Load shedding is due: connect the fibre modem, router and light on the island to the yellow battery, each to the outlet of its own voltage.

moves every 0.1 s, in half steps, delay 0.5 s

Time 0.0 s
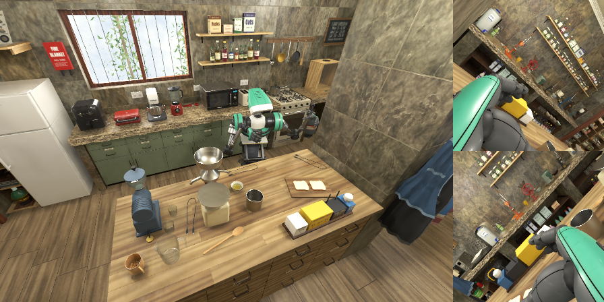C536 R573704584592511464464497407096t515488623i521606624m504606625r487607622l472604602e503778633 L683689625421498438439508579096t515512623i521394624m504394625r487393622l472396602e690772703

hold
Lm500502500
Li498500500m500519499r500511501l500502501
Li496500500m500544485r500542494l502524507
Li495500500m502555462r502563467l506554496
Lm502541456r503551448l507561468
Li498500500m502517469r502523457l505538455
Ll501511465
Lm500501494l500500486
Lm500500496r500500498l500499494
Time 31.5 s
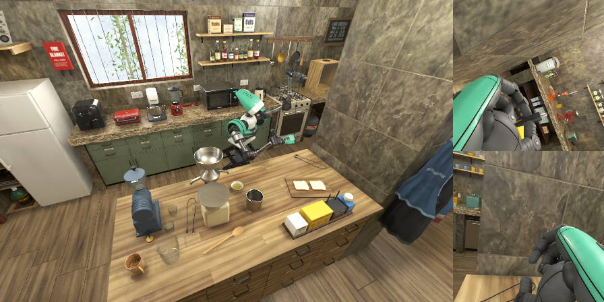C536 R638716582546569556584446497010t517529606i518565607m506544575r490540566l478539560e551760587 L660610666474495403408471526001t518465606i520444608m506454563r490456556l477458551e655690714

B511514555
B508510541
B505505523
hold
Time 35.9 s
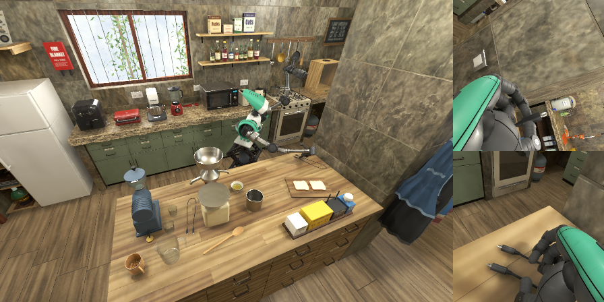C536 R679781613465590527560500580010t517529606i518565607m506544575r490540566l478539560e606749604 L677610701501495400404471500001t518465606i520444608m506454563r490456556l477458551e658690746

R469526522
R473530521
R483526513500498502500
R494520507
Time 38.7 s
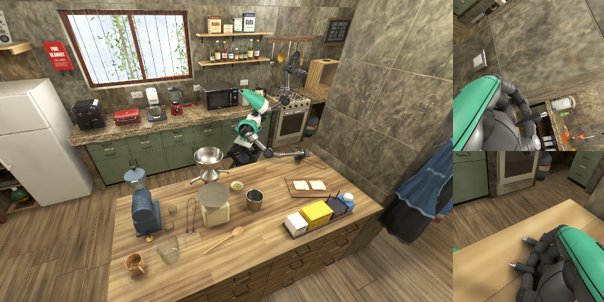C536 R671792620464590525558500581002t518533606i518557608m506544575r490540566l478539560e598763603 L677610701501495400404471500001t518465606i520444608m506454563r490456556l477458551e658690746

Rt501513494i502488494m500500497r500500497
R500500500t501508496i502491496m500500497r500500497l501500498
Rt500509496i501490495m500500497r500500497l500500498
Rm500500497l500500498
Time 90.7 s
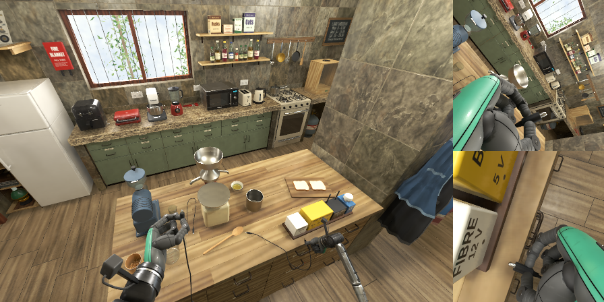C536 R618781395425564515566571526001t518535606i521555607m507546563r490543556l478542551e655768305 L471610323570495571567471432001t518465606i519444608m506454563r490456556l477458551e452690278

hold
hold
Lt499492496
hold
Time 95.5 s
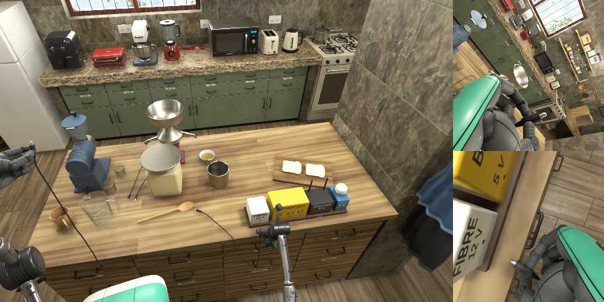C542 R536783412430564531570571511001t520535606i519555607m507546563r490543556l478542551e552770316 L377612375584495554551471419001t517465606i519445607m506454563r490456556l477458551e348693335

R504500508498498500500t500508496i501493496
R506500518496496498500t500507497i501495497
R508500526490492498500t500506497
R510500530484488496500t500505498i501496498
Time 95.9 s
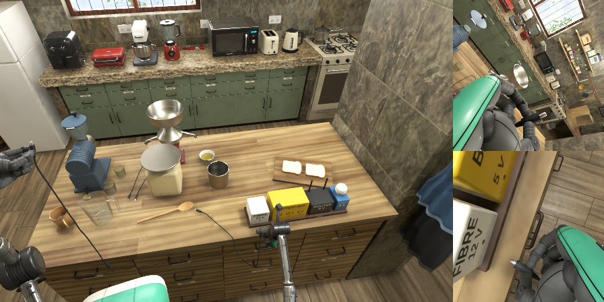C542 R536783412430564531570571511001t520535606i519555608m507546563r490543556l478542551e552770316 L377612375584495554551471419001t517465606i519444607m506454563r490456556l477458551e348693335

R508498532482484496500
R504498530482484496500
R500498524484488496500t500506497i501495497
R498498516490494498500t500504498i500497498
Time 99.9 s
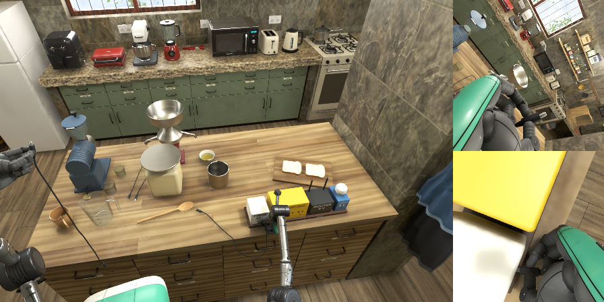C542 R539783426430568522571570507000t515536605i518557609m507545562r490543556l478541551e550761334 L377612374584495554551471419001t517465606i519444608m506454563r490456556l477458551e349693335

R494498504
R496498508
R496500510
R496500510
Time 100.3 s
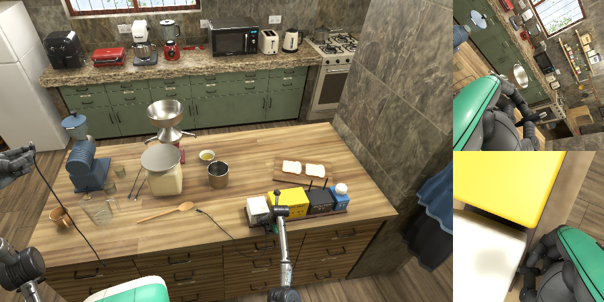C542 R538783426430568522571570508000t515536605i518557609m507545562r490543556l478541551e550761333 L377612375584495554551471419001t517465606i519444608m506454563r490456556l477458551e348693335

R494500512
R494500512
hold
R494502510
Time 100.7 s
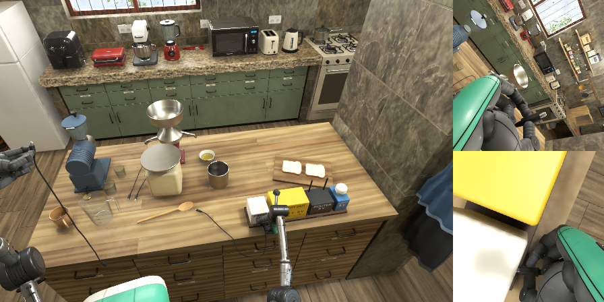C542 R538782426430568522571570508000t515536605i518557609m507545562r490543556l478541551e550761334 L377612374584495554551471419001t517465606i519444608m506454563r490456556l477458551e348693335

hold
hold
hold
hold
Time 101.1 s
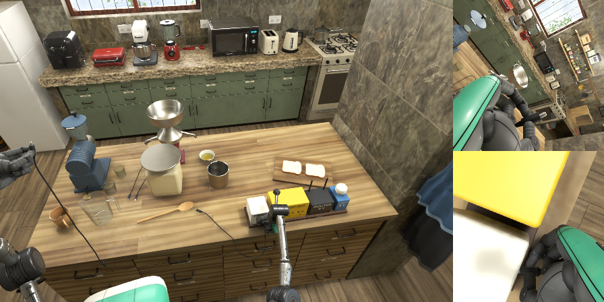C542 R538782427430568522571570508000t515536605i518557609m507545562r490543556l478541551e549761334 L377612374584495554551471419001t517465606i519444608m506454563r490456556l477458551e349693335

hold
R496500506
R496500502
R498498502
hold
R498498506
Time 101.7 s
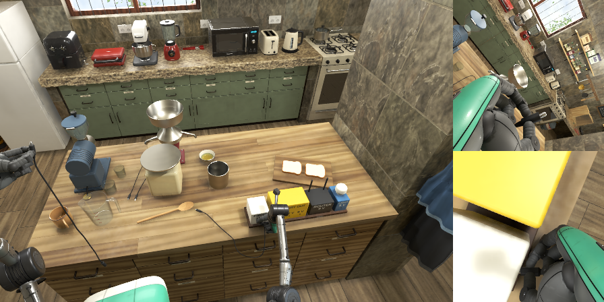C542 R538782427430568522571570508000t515536605i518557609m507545562r490543556l478541551e549761335 L377612374584495554551471419001t517465606i519444608m506454563r490456556l477458551e349693335

R498498508
R498498510
R496498512
R496500512
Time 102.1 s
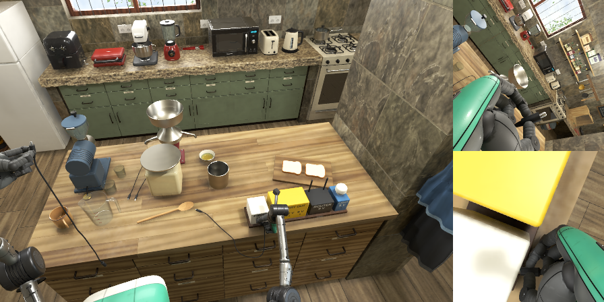C542 R538782427430568522571570508000t515536605i518557610m507545562r490543556l478541551e549761334 L377612375584495554551471419001t517465606i519444608m506454563r490456556l477458551e348693335

R496500514
hold
hold
hold
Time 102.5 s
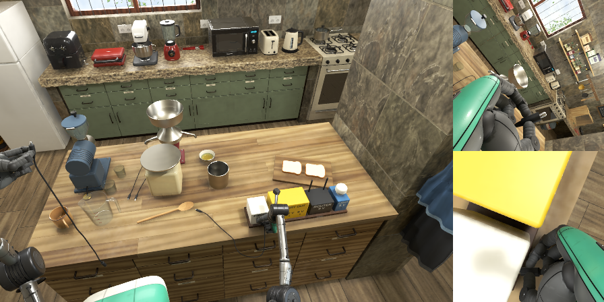C542 R538782427430568521570571508000t515536606i518557610m507545562r490543556l478541551e549760335 L377612374584495554551471419001t517465606i519444608m506454563r490456556l477458551e349693335

hold
hold
R496500510 Lt502492496i502509494
R496500506
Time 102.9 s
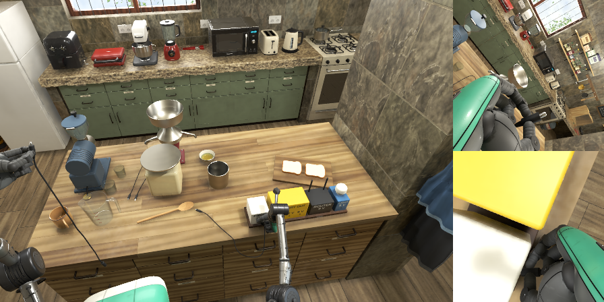C542 R538782427430568521571571508000t514536606i518557610m507545562r490543556l478541551e549760335 L377612374584495554551471419001t517465606i519444608m506454563r490456556l477458551e349693335

R496500504
R498500502
R498500504
R494500506
R492498506
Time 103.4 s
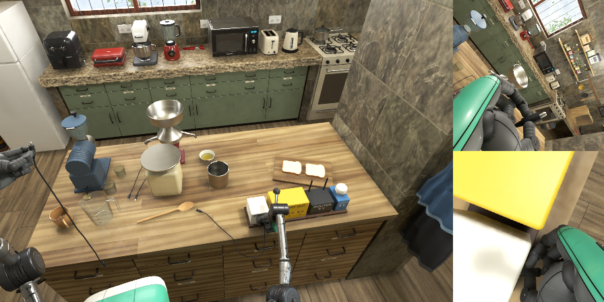C542 R538782427430568521571570508000t514536606i518557610m507545562r490543556l478541551e549760335 L377612374584495554551471419001t518465606i519444607m506454563r490456556l477458551e348693335

R498500508
R504504508
R502502508
R498500508t506522486i505477482
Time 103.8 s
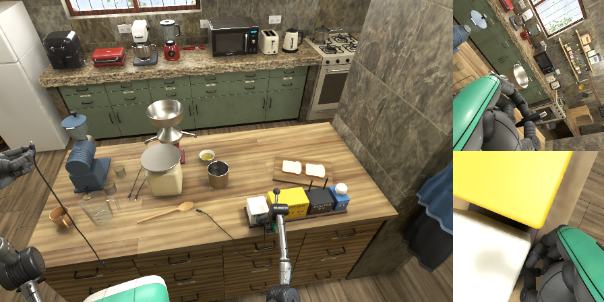C542 R538782427430568522571570508000t514536606i518557610m507545562r490543556l478541551e549760335 L377612375584495554551471419001t518465606i519445607m506454563r490456556l477458551e348693335

R496500508
R496500512
hold
R494500514
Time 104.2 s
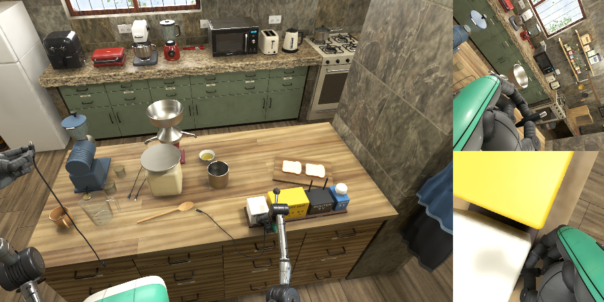C542 R538782427430568521570571508000t514536606i518557610m507545562r490543556l478541551e549760335 L377612374584495554551471419001t518465606i519445607m506454563r490456556l477458551e348693335

hold
hold
hold
hold
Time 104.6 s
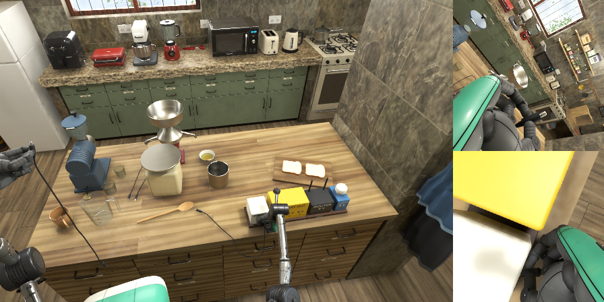C542 R538782428430568521571570508000t513536606i519557610m507545562r490543556l478541551e549760335 L377612374584495554551471419001t518465606i519445607m506454563r490456556l477458551e349693335

hold
R494502510
R494506506
R494510502
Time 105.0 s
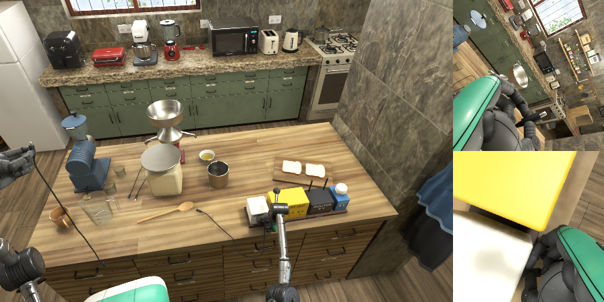C542 R538782428430568521571570508000t513536606i519557611m507545562r490543556l478541551e549760336 L377612374584495554551471419001t518465606i519445607m506454563r490456556l477458551e349693335

R494510502
R496510502
R496508504
R496504508
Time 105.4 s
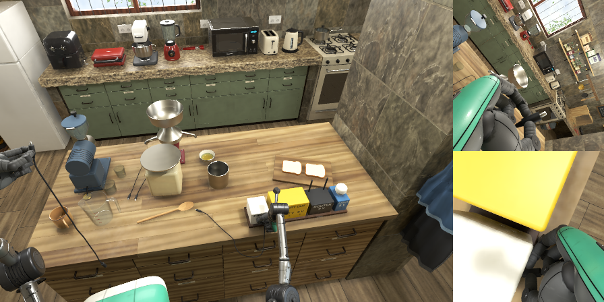C542 R538782428430568522570570508000t512536606i519556610m507545562r490543556l478541551e549760336 L377612374584495554551471419001t518465606i519445607m506454563r490456556l477458551e348693335

R496500510
R496500510
R496502512
R496502514
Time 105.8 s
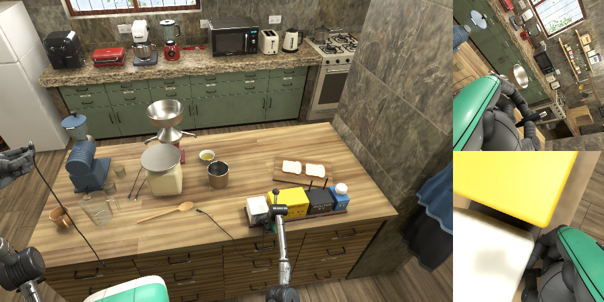C542 R537784428430568522570571508000t513536606i519556611m507545562r490543556l478541551e549761335 L377612375584495554551471419001t518465606i519445607m506454563r490456556l477458551e348693335

hold
Rt507518489i504484488
hold
hold
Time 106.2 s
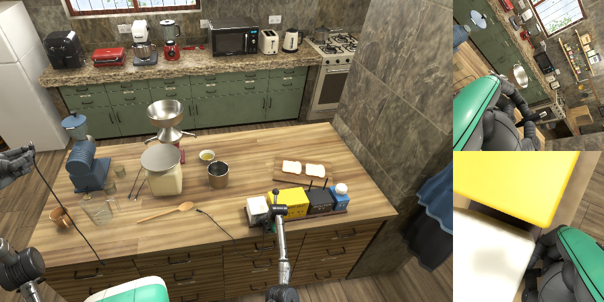C542 R538784428430568521571570508000t511536606i519556610m507545562r490543556l478541551e548761335 L377612374584495554551471419001t518465606i519445607m506454563r490456556l477458551e349693335

Rt507519488 Lt500491496i502508495
Rt506517490i503486489m500500501
R500502502
Rt506516491i503487490r500499501l501500501
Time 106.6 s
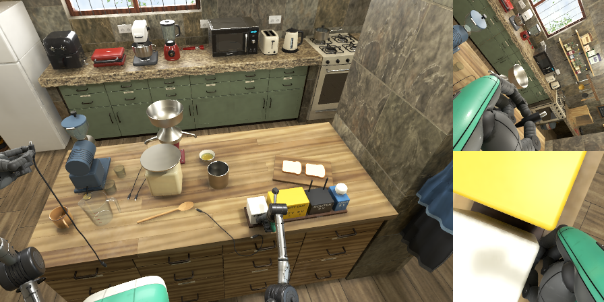C542 R537783429430568522571570508000t514541604i520549606m507545562r490543556l478541551e548761336 L377612374584495554551471419001t518465606i519445607m506454563r490456556l477458551e348693335

Rt506513492i503490491m500500501
Rt506512492i503491492m500500501
Rm500500502r500500501l501500501
Rt506512491i504490491m500500499r500501499l500501499
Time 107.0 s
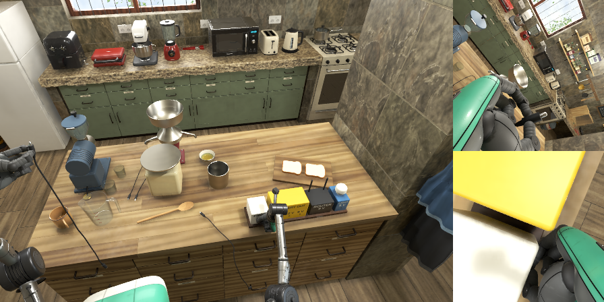C542 R538783429430568522570570508000t514542605i520549607m507545563r490543556l478541551e548761336 L377612375584495554551471419001t517465606i520444607m506454563r490456556l477458551e348693335

Rt505509493i503493493m500500497r500501498l500501498
R500500502t504505496i502497496
Rt504500499i502501499m500501497r500501498l500501498
Rt503497501i501503501m500501499l500500499
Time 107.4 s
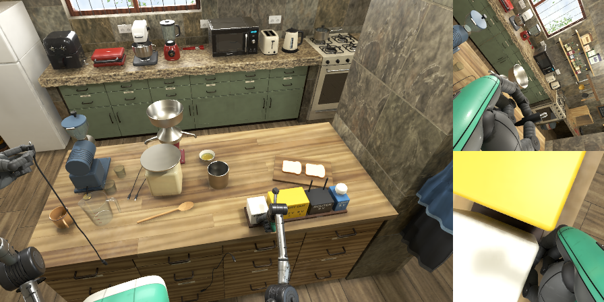C542 R537783429430568522571570508000t514542605i520549607m507545564r490542557l478541552e548761336 L377612375584495554551471419001t517465606i520444607m506454563r490456556l477458551e348693335

Rt502497501i499503502m500500503r500499502l501499502
Rm500499505r500498504l501498503
Rm500499505r500498504l501498504
Rm500499504r500499503
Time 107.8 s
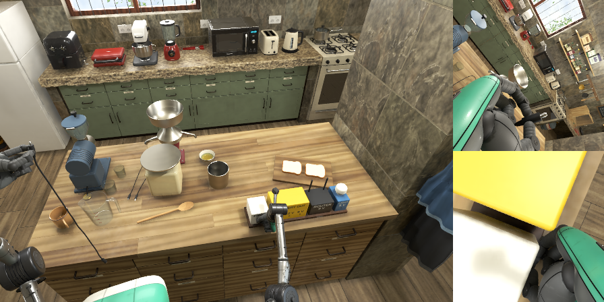C542 R537784428430568522570571507000t515541604i522550606m507545561r490544555l478543550e548761336 L377612374584495554551471419001t517465606i520444607m506454563r490456556l477458551e349693335

Rt501501500
Rt500499500i500503501m500500502r500500502l501500501
Rt500493501i500509502m500500504r500499503l500500502
Rt500488502i499515502m499500506r500499505
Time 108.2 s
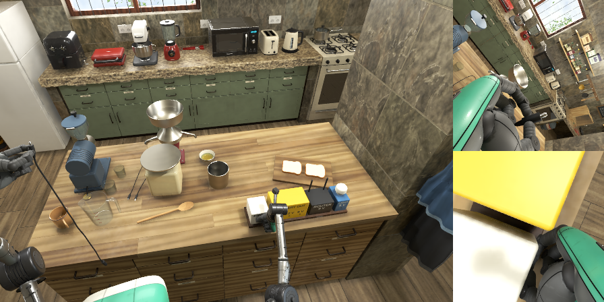C542 R537783429430568522571571508000t516539605i521551606m507545565r490542558l478541552e548761336 L377612375584495554551471419001t517465606i520444607m506454563r490456556l477458551e348693335

Ri499515502r500499505l501498503
Ri498512501m500500503r500499503l501498503
Rr500500502
R500502498i497504500l500501502
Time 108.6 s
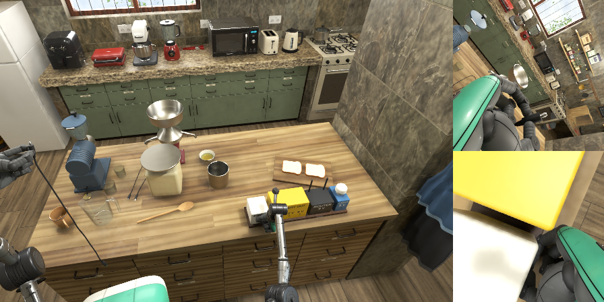C542 R537783429430568522571570508000t516535605i521555607m507544570r490541562l478540555e548761336 L377612375584495554551471419001t517465606i520444607m506454563r490456556l477458551e348693335

R502504496t501501499i499499500
R502504494500500500500t501505498i500495499m500500498r500500497l500501499
R502504492504502502500t501509496i501492497m500500497l500500497
R504502490506504502500t501508497i501493497m500500497r500500497l501500497 Lt502491495
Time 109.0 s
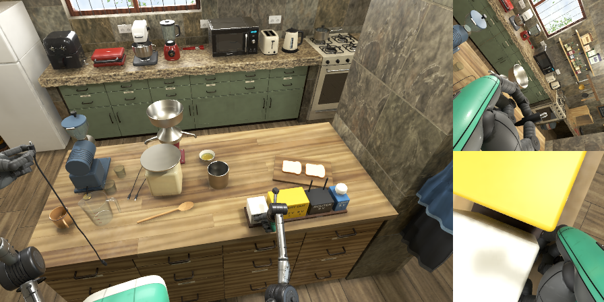C542 R537783429430568522571570508013t516527607i519567607m506544574r490540566l479538558e548761336 L377612375584495554551471419001t517465606i520444607m506454563r490456556l477458551e348693335

R506500486508504502500t500497502i499503502m500500502r500500502l500500502
R504498486508502502500t500494503m500500502r500500502l500500502
R502498490506502502500m500500502r500500502
Rm500500501r500500501l500500501
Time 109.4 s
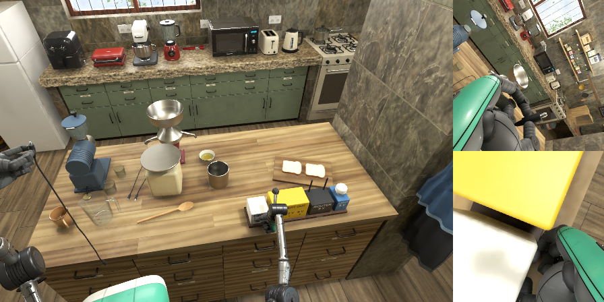C542 R538784428430567523571570508006t517532605i518562606m507544572r490540564l479539558e549761334 L377612375584495554551471419001t517465606i520444607m506454563r490456556l477458551e348693335

R500500498502500500500
hold
hold
hold
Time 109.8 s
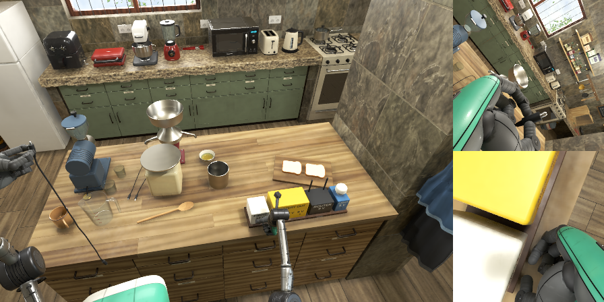C542 R538783426430565528570571511010t517530606i518565608m507544573r490540565l479539559e551763329 L377612375584495554551471419001t518465606i520444607m506454563r490456556l477458551e348693335

hold
R506500478500500498500
R512498454500500494500
R524496426498498486500
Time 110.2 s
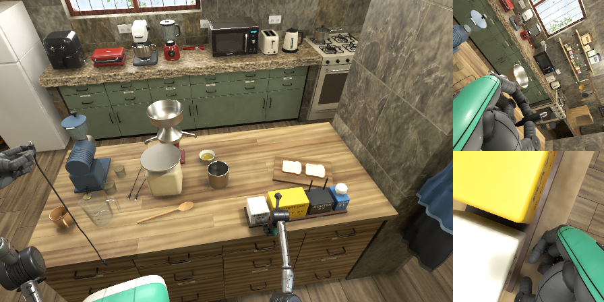C542 R538783426430565529570571511011t517529606i517565608m507544574r490540566l479539559e551763329 L377612375584495554551471419001t518465606i520444607m506454563r490456556l477458551e348693335

R532494406496494480500
R536494396494494474500
R536494396492494472500
R538494396492496472500e510506422
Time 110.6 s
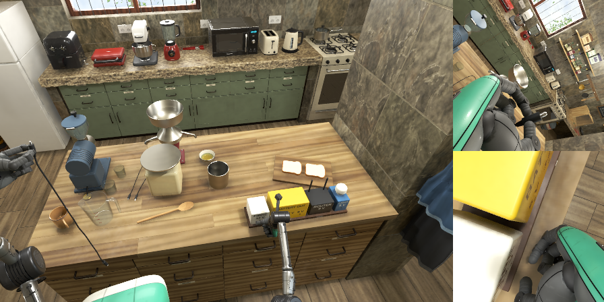C542 R539783422431566529571569511011t517529606i517565608m507544574r490540566l479539559e553764324 L377612375584495554551471419001t518465606i520444607m506454563r490456556l477458551e349693335

R538494402492496474500e510496420
R530496422492496480500e510488434
R520496446494498486500e506488454
R510498474e504490476
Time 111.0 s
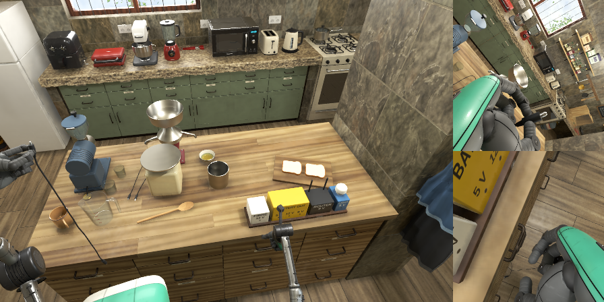C542 R546783401443578524582556512011t517529606i517565608m507544574r490540566l479539559e557765308 L377612375584495554551471419001t518465606i520444607m506454563r490456556l477458551e348693335

R504500492
hold
hold
hold
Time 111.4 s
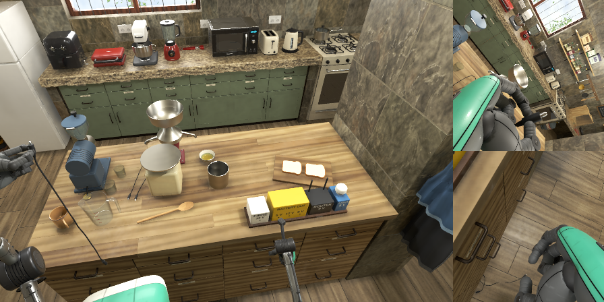C542 R553782384455587520589543512011t517529606i517565608m507544574r490540566l479539559e559764294 L377612375584495554551471419001t518465606i520444607m506454563r490456556l477458551e348693335

R496498500500498500500
R478494500500496500500e508486500
R454488502502494500500e512478498
R428482502508482502500e508484498
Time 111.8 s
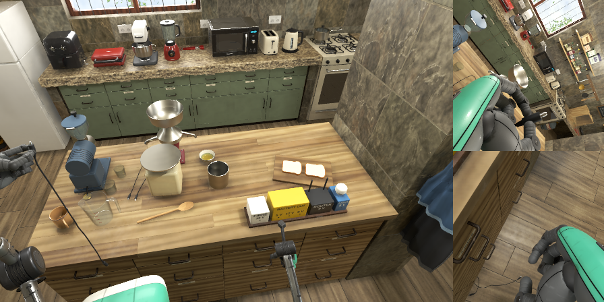C542 R553782383455587519589543511011t517529606i517565608m507544574r490540566l479539559e559763293 L377612375584495554551471419001t518465606i520444607m506454563r490456556l477458551e348693335

R408478502514472506500
R398476502516466508500
R396476504516464508500
R396476506516464510500 Lt503491495
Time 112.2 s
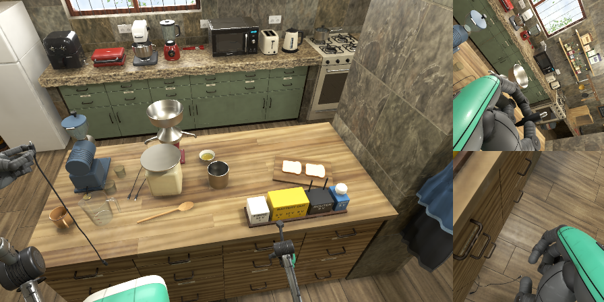C542 R549781384455587519589543514011t517529606i517565608m507544574r490540566l479539559e560761293 L377612375584495554551471419001t518465606i520444607m506454563r490456556l477458551e348693335

R394476504514464512500
R394476504514464514500e506484524
R394474504512464514500
R394474504512466514500
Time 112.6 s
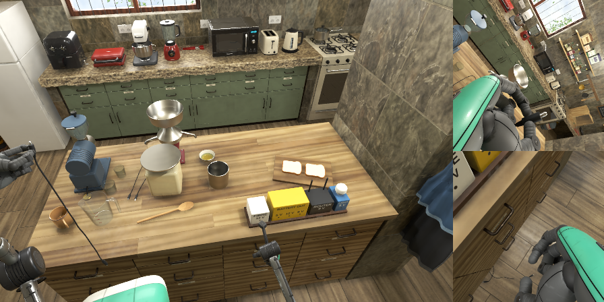C542 R525776385446583516580544541011t517529606i517565608m507544574r490540566l479539559e560761294 L377612375584495554551471419001t518465606i520444607m506454563r490456556l477458551e348693335

R394474504512466516500
R394476506510464518500
R392474506508464518500
R392474506508464518500
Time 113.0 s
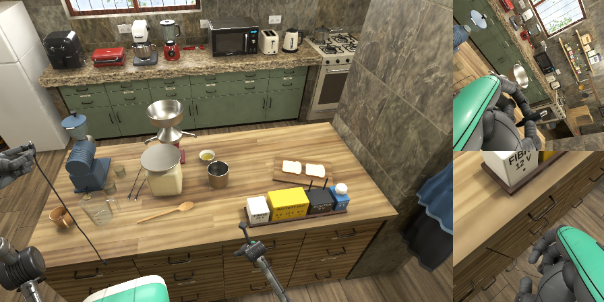C542 R503771385436577508563546563011t517529606i517565608m507544574r490540566l479539559e562757299 L377612375584495554551471419001t519465606i520444607m506454563r490456556l477458551e348693335

R398474504506466518500e504334550
R422478504504474514500e490348538
R446486504502482510500e482404530
R472492504
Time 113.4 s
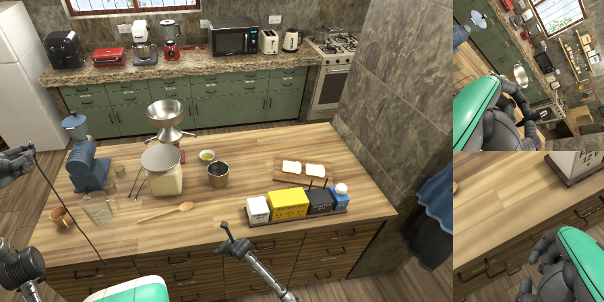C542 R480766386428569495539547579011t517529606i517565608m507544574r490540566l479539559e564746309 L377612375584495554551471419001t519465605i520444607m506454563r490456556l477458551e348693335

hold
hold
hold
hold
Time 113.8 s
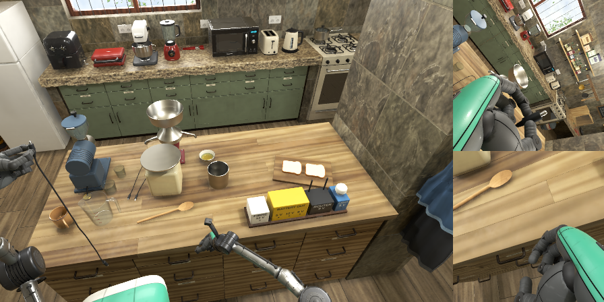C542 R466763386424563484522548585011t517529606i517565608m507544574r490540566l479539559e563717318 L377612375584495554551471419001t519465605i520444607m506454563r490456556l477458551e349693335

hold
hold
B499498500
B496494500
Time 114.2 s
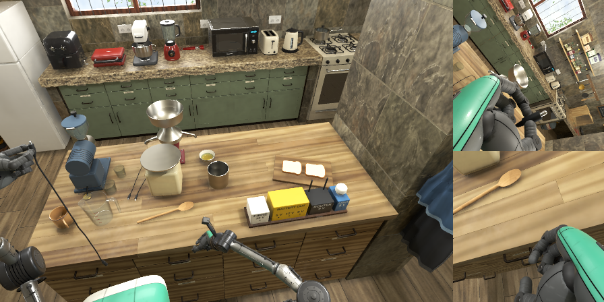C542 R465762387424562483521548585011t517529606i517565608m507544574r490540566l479539559e563715319 L377612375584495554551471419001t519465605i520444607m506454563r490456556l477458551e349693335

B492488501
B487482501
B483476500
Lt501492496 B480472500
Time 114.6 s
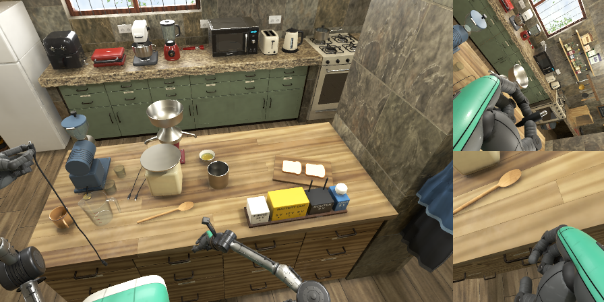C542 R465762387424562483521548585011t517529606i517565608m507544574r490540566l479539559e563716319 L377613375584495554551471419001t519465605i520444607m506454563r490456556l477458551e349693335

B478467501
B475464501
B473460501
B471458501
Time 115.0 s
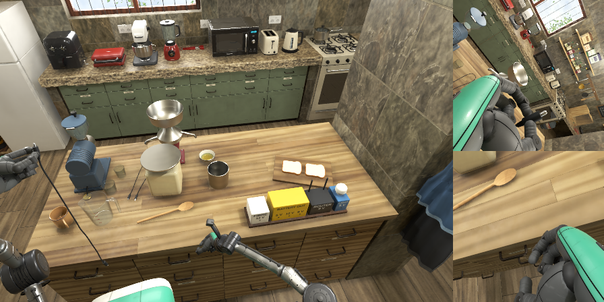C542 R472762383424562483521548585011t517529606i517565608m507544574r490540566l479539559e570715315 L384613371584495554551470419001t519465605i520444607m506454563r490456556l477458551e356693331

R502498498 B470457502
B470457501
B470456501
B471457501
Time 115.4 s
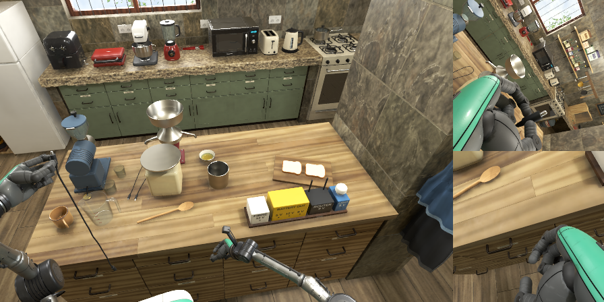C542 R490762374424562483521548585011t517529606i517565608m507544574r490540566l479539559e586716307 L402613362584495555551471419001t519465605i520444607m506454563r490456556l477458551e372693323

B472460501
B474463501
B477466501
B480470501
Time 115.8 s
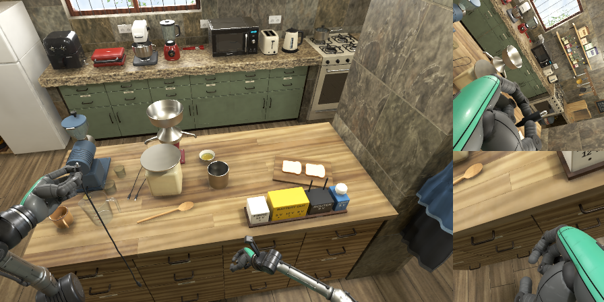C542 R507762365424562483520548585011t517529606i517565608m507544574r490540566l479539559e606715298 L420612352583495555551471419001t519465605i520444607m506454563r490456556l477458551e392693312

B483476501
B486481500
B491486500
B495492500
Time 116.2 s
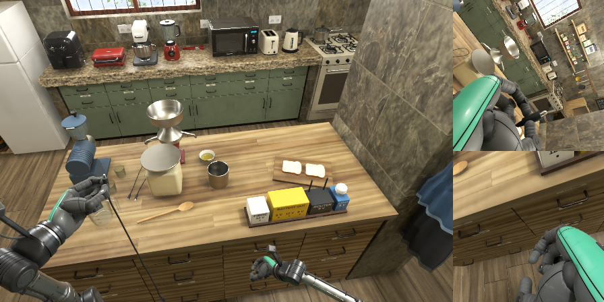C542 R525762356424562483520548585011t517529606i517565608m507544574r490540566l479539559e623715290 L437612343583495555552471419001t519465605i520444607m506454563r490456556l477458551e409693304

B498496500
B499493500
B500485500
B500476500
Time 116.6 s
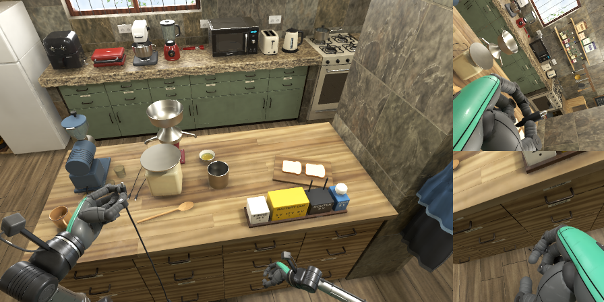C542 R534762351424562483520548585011t517529606i517565608m507544574r490540566l479539559e633715285 L447612338583495555552471420001t519465605i520444607m506454563r490456556l477458551e418693299

B500467500
B500460500
B501454499
B501449499
